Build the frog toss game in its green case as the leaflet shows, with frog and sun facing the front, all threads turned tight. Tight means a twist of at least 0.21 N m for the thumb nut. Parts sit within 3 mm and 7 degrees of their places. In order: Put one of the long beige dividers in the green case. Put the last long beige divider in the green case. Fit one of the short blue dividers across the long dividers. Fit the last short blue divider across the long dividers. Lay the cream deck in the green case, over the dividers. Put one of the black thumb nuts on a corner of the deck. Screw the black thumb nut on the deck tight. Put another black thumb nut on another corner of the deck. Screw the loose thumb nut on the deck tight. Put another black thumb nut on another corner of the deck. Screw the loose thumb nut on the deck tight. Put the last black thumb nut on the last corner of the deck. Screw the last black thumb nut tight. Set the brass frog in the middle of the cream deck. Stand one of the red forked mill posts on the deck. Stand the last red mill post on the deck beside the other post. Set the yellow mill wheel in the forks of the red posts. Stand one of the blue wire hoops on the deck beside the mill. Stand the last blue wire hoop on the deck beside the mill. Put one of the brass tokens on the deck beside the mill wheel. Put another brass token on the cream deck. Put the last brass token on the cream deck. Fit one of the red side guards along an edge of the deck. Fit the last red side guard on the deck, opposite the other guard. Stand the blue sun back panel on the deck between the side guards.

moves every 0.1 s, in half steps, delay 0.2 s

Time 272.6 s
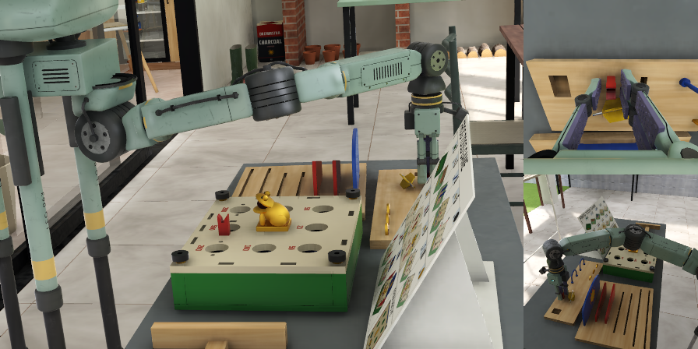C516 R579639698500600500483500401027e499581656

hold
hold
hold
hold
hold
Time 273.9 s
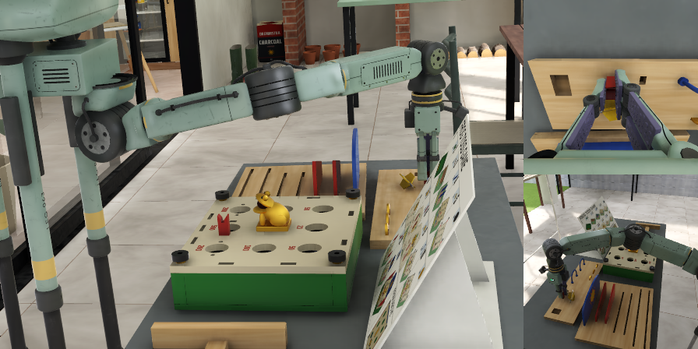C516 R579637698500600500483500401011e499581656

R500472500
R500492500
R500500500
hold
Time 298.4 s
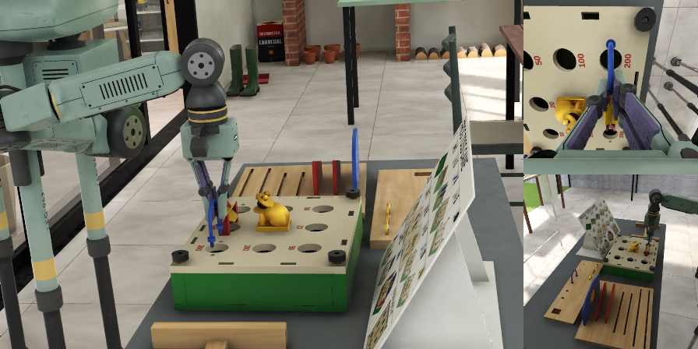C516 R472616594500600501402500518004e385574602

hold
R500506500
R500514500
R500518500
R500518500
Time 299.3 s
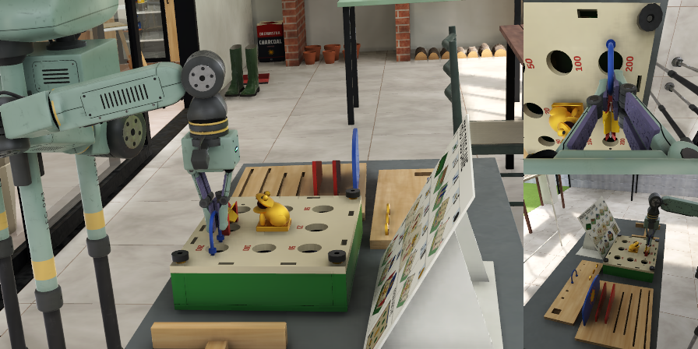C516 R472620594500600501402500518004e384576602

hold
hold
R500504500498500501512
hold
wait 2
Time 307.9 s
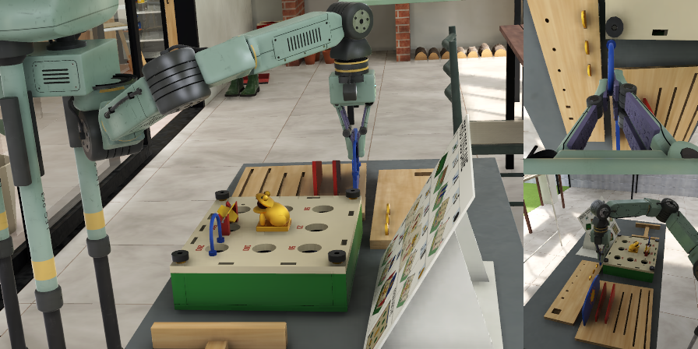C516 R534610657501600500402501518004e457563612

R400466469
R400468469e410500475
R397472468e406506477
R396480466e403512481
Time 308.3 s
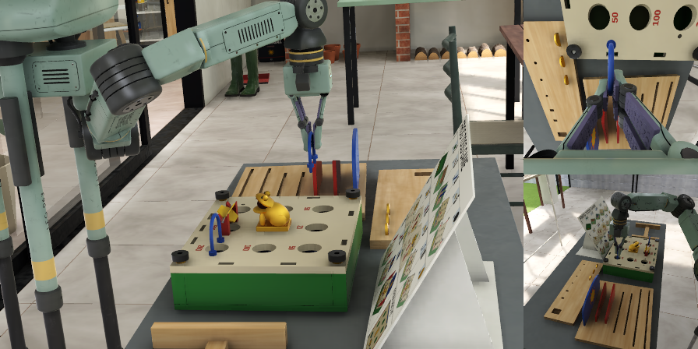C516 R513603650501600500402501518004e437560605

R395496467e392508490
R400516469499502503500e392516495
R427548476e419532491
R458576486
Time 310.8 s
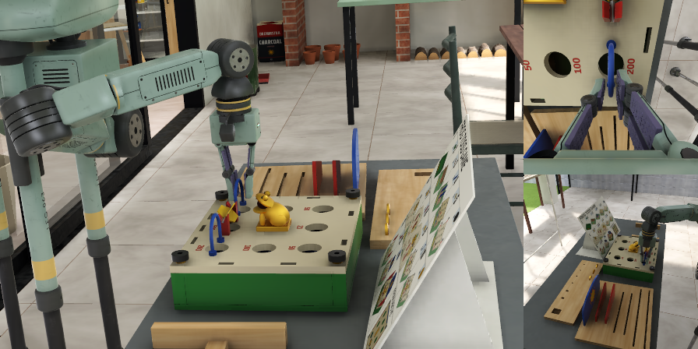C516 R481622640500600500402500518018e402574598

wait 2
R500478500
R503454501
R507428501
R518420505501500502503e527464510
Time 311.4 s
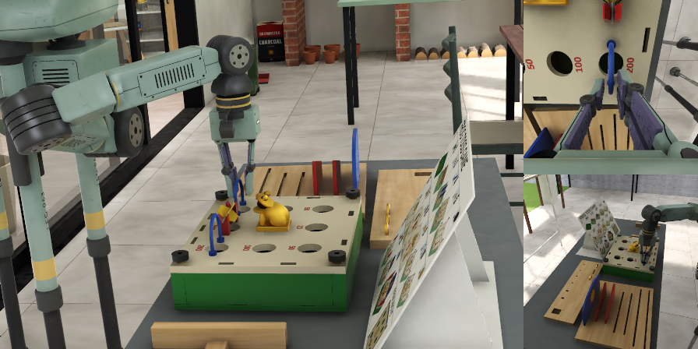C516 R481618640500600499402500518018e402573598

R551442514e561464507
R582482524e588472506
R598512527e600480507
R598524527e599492510
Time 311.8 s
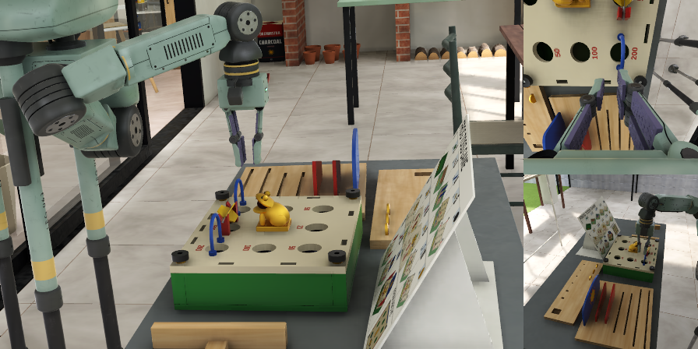C516 R488605642500600500402500518018e408565600

R600530527
R598532527
R598532527
R598532527
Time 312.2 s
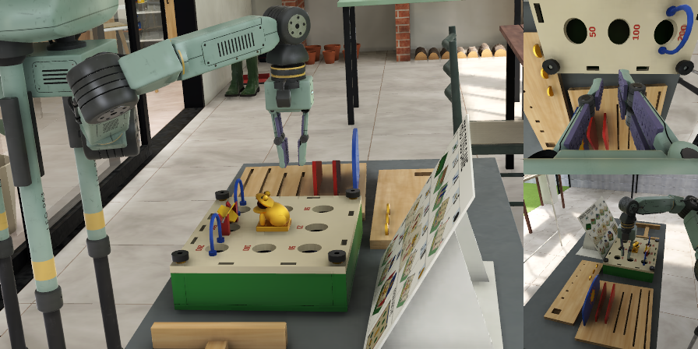C516 R509610648499600500402499518021e429563602

R598532527
R598532526
R596534526
R598540526e585534536
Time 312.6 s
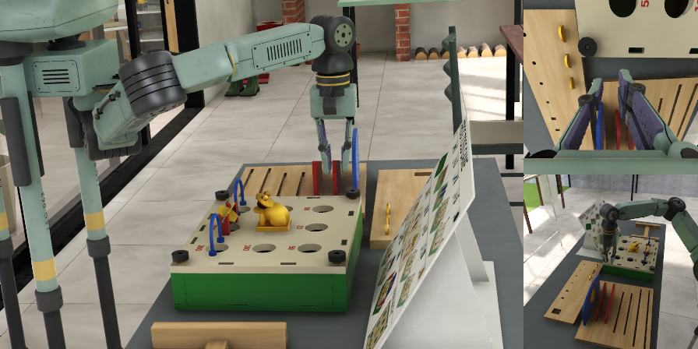C516 R529617653498600500402498518021e449564608

R588552524501498497500e574540532
R573562519
R543558511
R518548505
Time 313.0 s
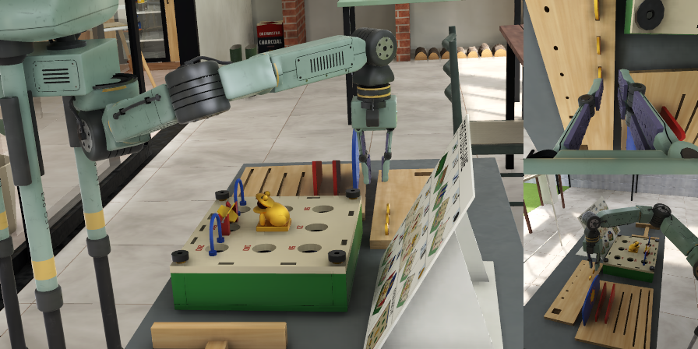C516 R548626658499600501401499517021e467570616

R503530501
hold
hold
hold
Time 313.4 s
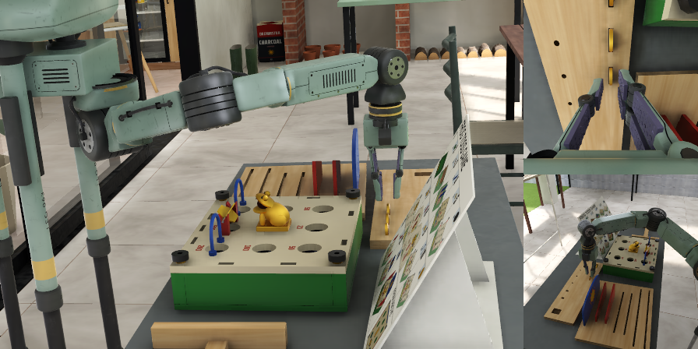C516 R552634660500600500401500517021e472575618

R500518500
R500536500
R500538500
R500526500
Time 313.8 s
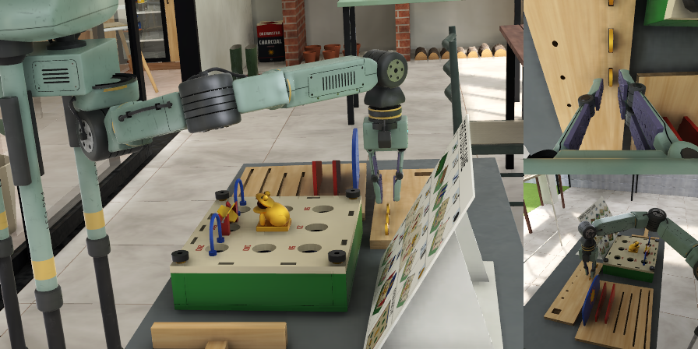C516 R552636660500600500401500517021e472575618

R499514498
hold
hold
R501500502500498500479
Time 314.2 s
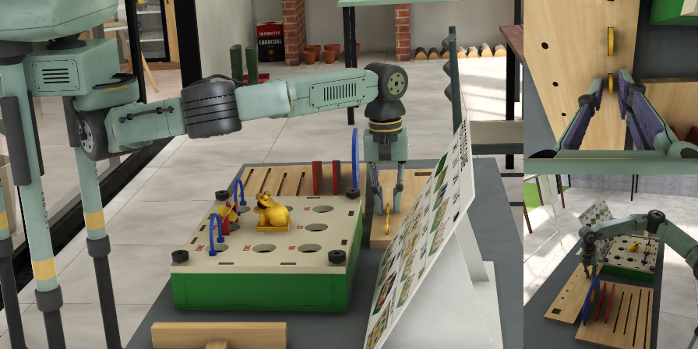C516 R552641659500600500401500517021e472578617

hold
hold
hold
hold
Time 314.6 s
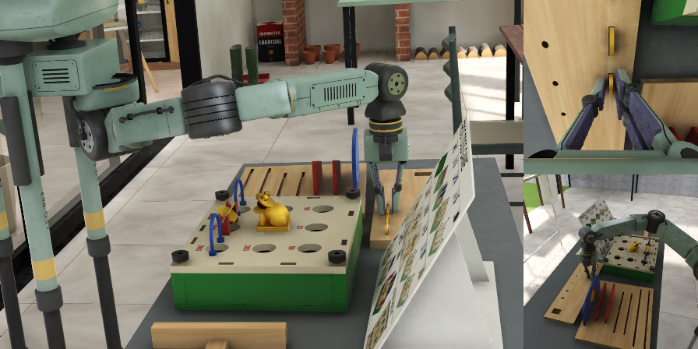C516 R552641660500600500401500516010e472578617

hold
hold
hold
hold
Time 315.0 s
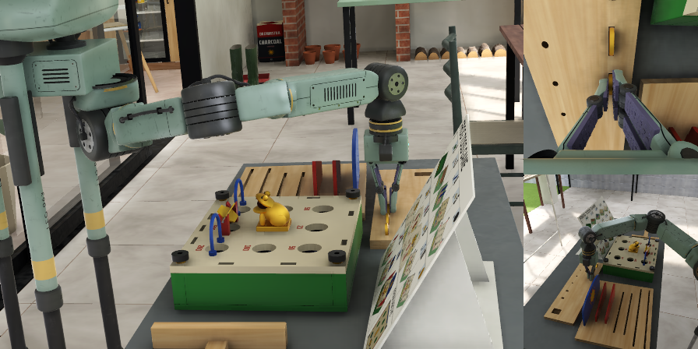C516 R552641660500600500401500516004e472578617

hold
R500482500
R500462500
R499452498
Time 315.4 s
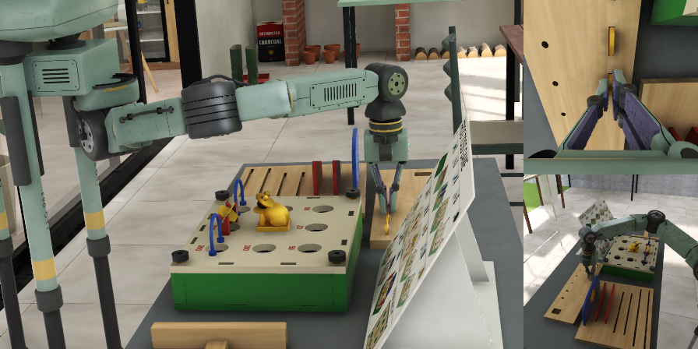C516 R552641660500600500401500516004e472578617

R499454498
R500470500
hold
hold
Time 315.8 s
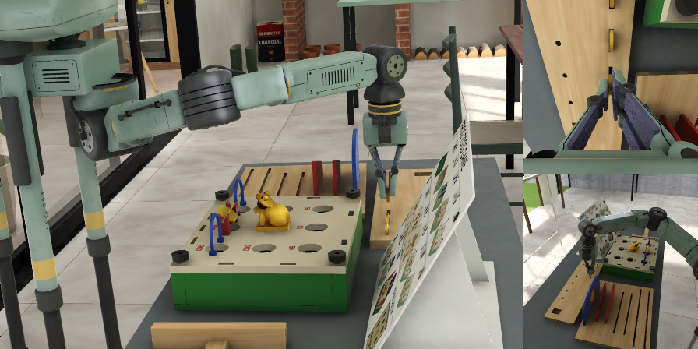C516 R552632659500600500401500516004e471574618

R500500500
R500496500
R495478498
R485458491
R457448478500502500500
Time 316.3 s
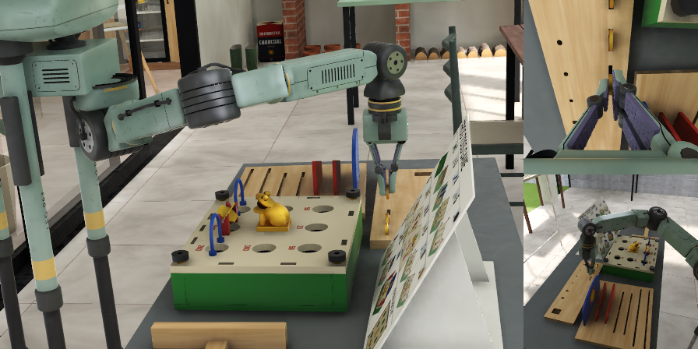C516 R552631660500600500401500516004e471573618

R431450464
R413462454
R404474449e408488452
R401480448e404496454
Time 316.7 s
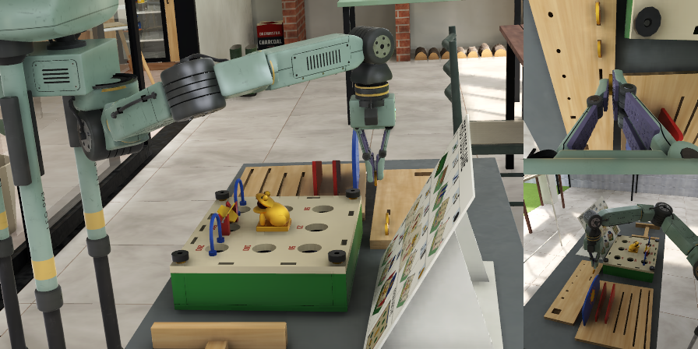C516 R544622655500600500401500517004e463568614

R401482448
R405482451
R401482448
R404480449
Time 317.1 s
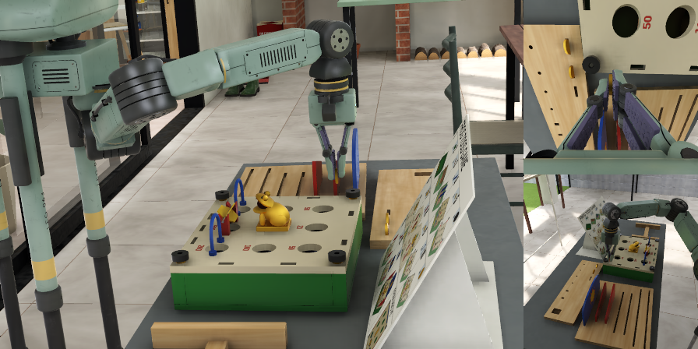C516 R524617645501600500401501517004e443566605

R401480448499502503500
R402482450
R405482451e396518493
R404482449
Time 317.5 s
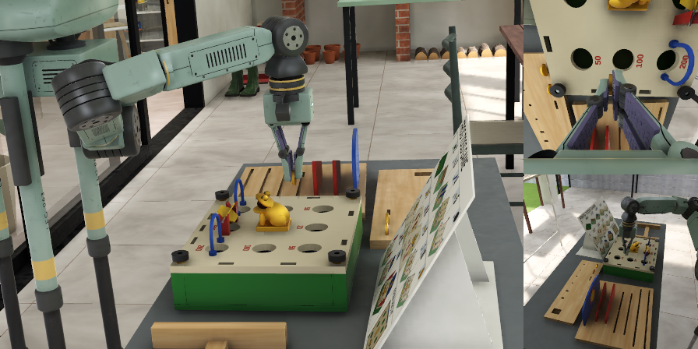C516 R503612634500600500402500517004e420565600

R404484449
R402492450
R404502449e389504531
R416526455500502500500e399510533
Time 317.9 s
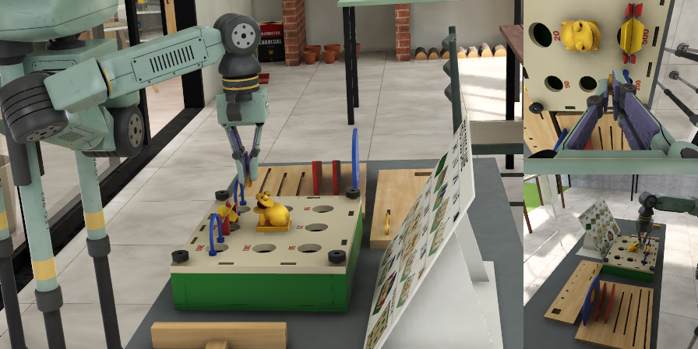C516 R483609624500600500402500518004e398569600

R433550465e420528523
R462558480
R485550491
R497530499
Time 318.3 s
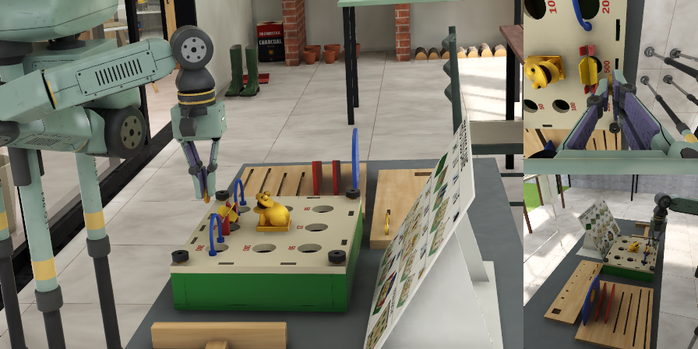C516 R465614614501600500402501519004e377573606

hold
hold
hold
R502508499
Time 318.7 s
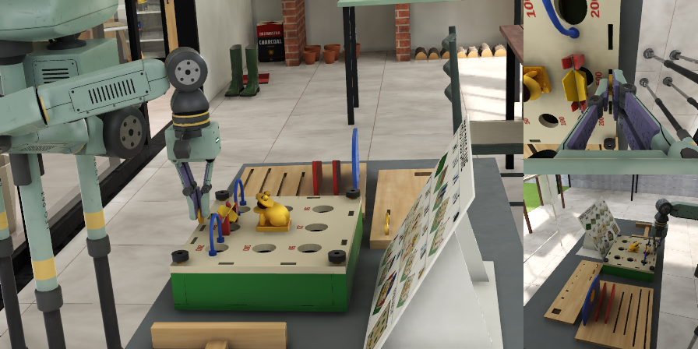C516 R463620613500600500402500519004e375576606

R502516499
R500518500
R500516500
R500516500
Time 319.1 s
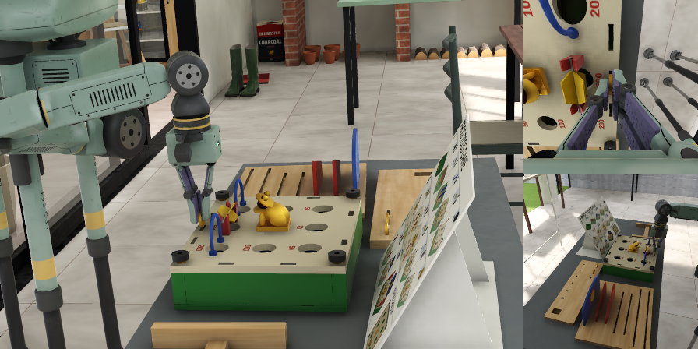C516 R464623613500600500402500519004e375577606

R500516500
R500510500
hold
hold
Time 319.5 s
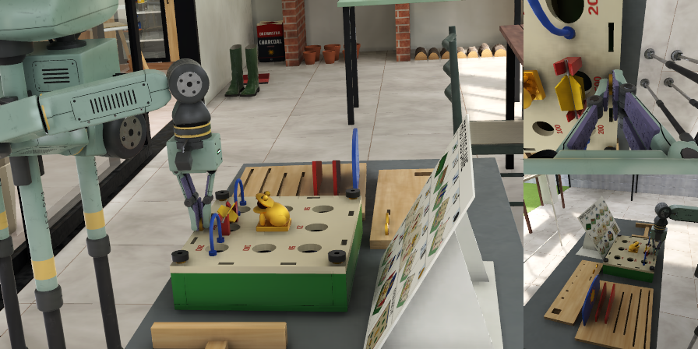C516 R464626613500600500402500519004e374579605

R500502500500500500511
hold
hold
hold
hold
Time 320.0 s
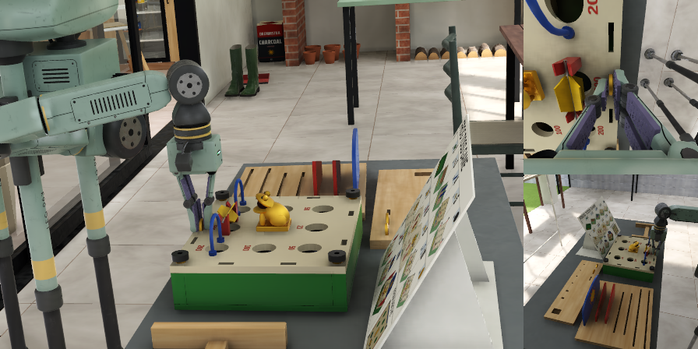C516 R464626613501600500402501519011e374579605

hold
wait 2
R500478500
R503452501500500500504
R518426505
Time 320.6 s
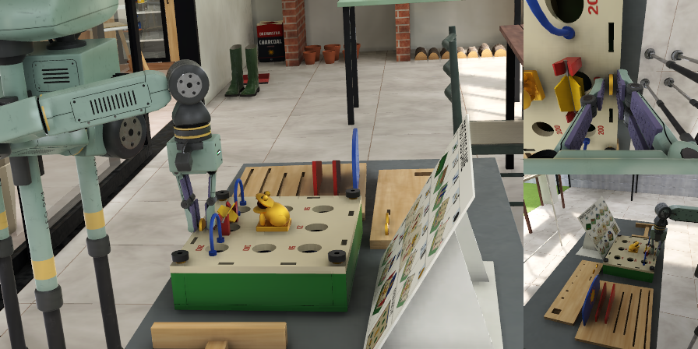C516 R464626613500600500402500519017e374579605

R539418508
R568434515
R593460521501498502500
R608478525e613468479
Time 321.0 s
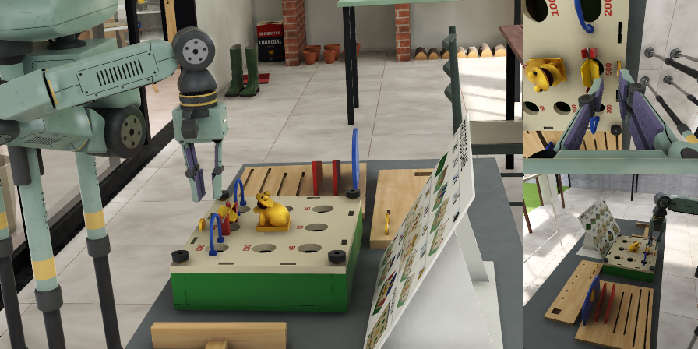C516 R469611615500600500402501519021e379571605

R608490525
R608496525e613500483
R608500525e616518484
R610504524e613510497
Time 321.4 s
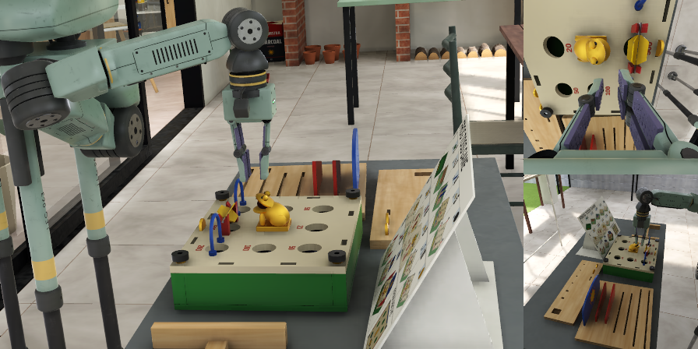C516 R491606620499600500402499518021e402563602

R612504523e612500508
R610506524e604498516
R606512524e600502522
R608520523e600508527
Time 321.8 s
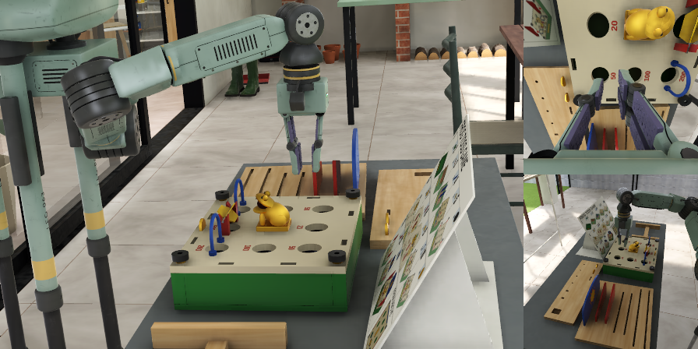C516 R514606625499600500402499518021e427565601

R608528523e597516530
R598544521
R588564519
R560586512
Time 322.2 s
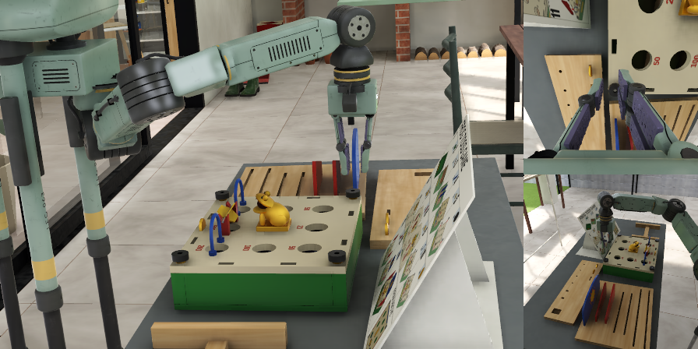C516 R536611630499600500402499518021e448566607

R531596506
R511586499
R502560499499498498500
R499532498
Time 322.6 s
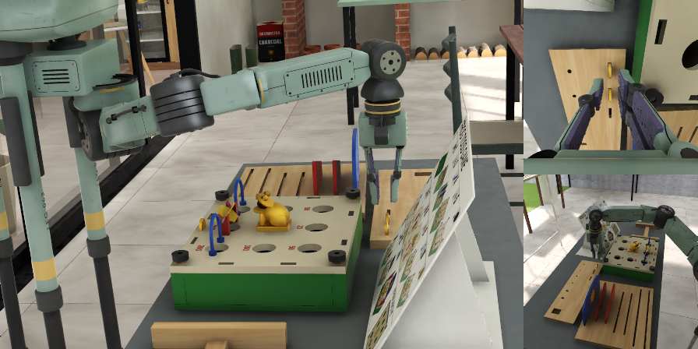C516 R547628632499600500402499518021e460574610

hold
hold
hold
R500518500
R500534500
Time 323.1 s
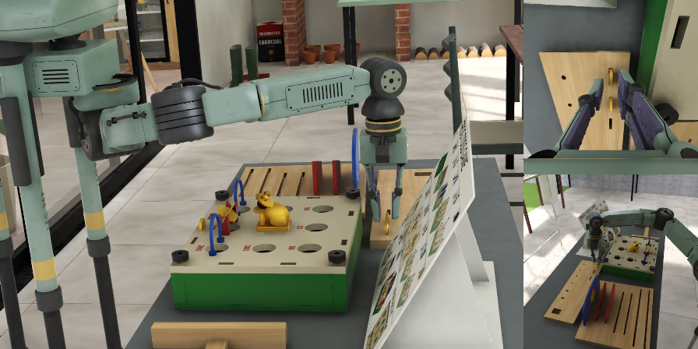C516 R547634632500600500401500517021e460577609

R500538500
R500526500
R500514500
R500504500
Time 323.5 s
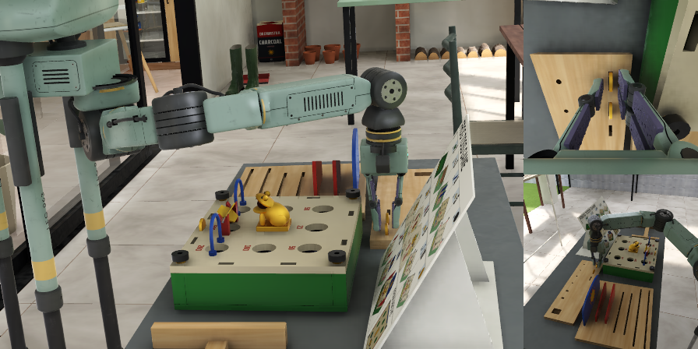C516 R547640632500600500401500517021e460580608

hold
R500498500500498500479
R500500500
hold
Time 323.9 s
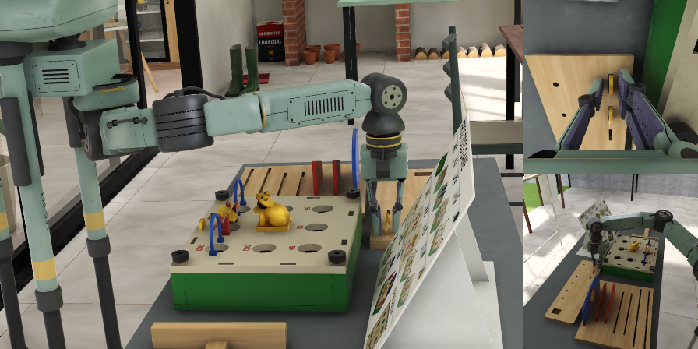C516 R547641632500600500401500517021e460581608

hold
hold
hold
hold
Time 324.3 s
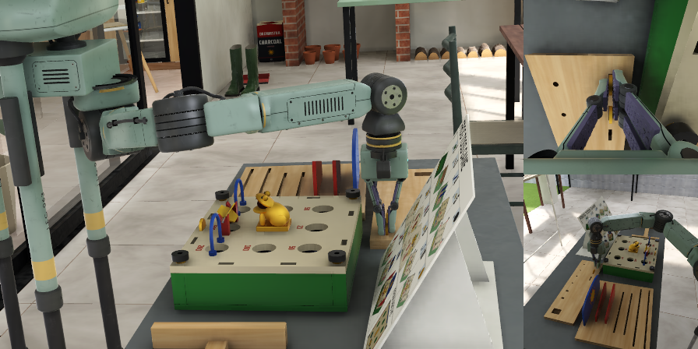C516 R547641632500600500401500516005e460581608

hold
hold
hold
R500480500
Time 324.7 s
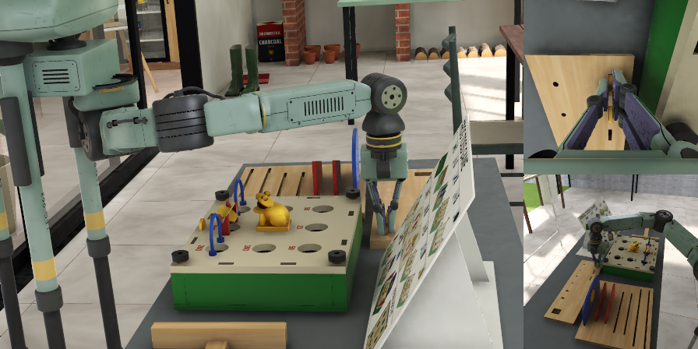C516 R547641632500600500401500516004e460581608

R500462500
R500452500
R500454500
R500472500
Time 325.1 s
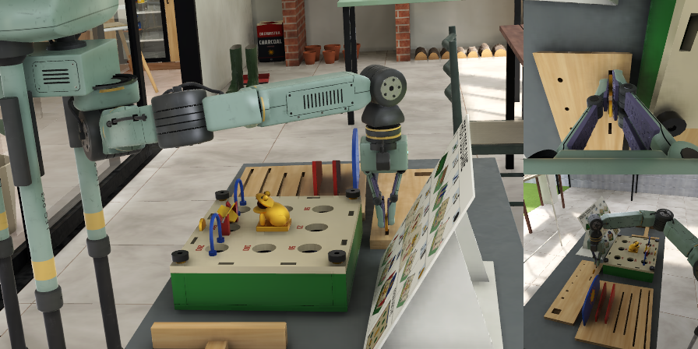C516 R547636632500600500401500516004e460579608

hold
R500500500
hold
R500494500
R500474500
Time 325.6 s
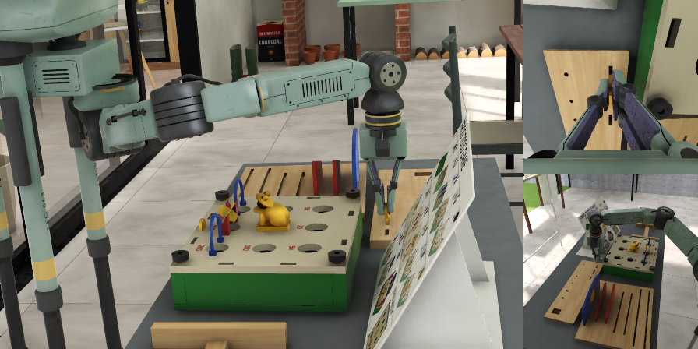C516 R547631632500600500401500516004e460576609

R497450499
R484424494
R467412486500502500500
R438418476e444466484
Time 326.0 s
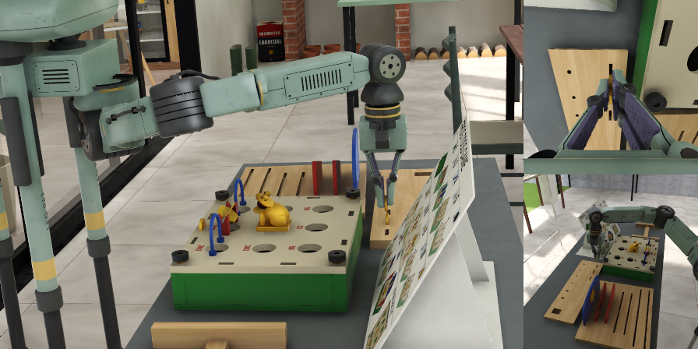C516 R547626632500600500401500516004e460573610

R417440468
R406460462
R396470460
R393482459
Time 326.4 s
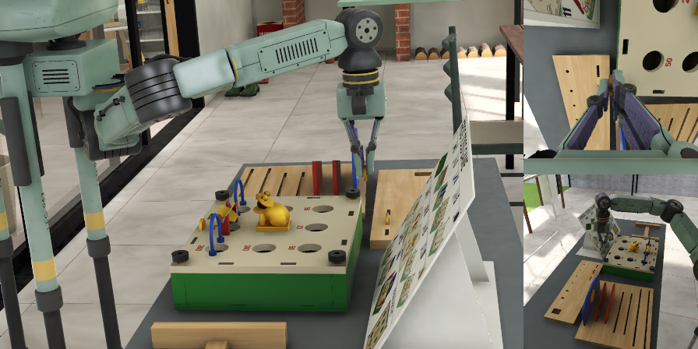C516 R536610628501600499401501517004e449566607

R392488457
R392492457
R395492458
R392494457501502502500e396516493
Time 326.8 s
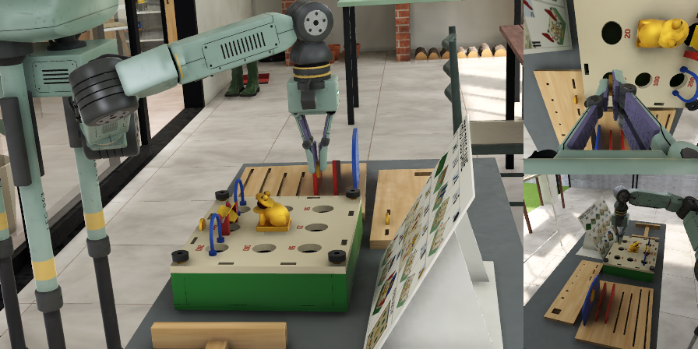C516 R514605619501600499401501517004e427564601

R393496459e398520498
R393498459e399522505
R393502459e397518514
R395510458e393500530
